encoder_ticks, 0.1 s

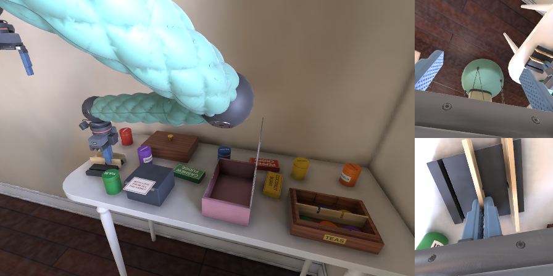R joints 45 40 -78 100 53 -78 -22, 659 -153 39, 0 0 -100, 99 -14 0, 4. L joints 58 39 -61 106 68 -103 59, 750 158 351, 0 0 -100, 0 -100 0, 110. Torso joints 889. Base. Camera -23 -516 505, 88 -2 -47, -1 -100 1
2558,2502,1160,3190,2645,1158,1803,4,2712,2491,1353,3259,2823,872,2715,110,889,0,0,2048

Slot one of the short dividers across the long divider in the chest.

2569,2508,1157,3204,2654,1150,1809,0,2711,2491,1353,3259,2822,873,2715,110,890,0,0,2048
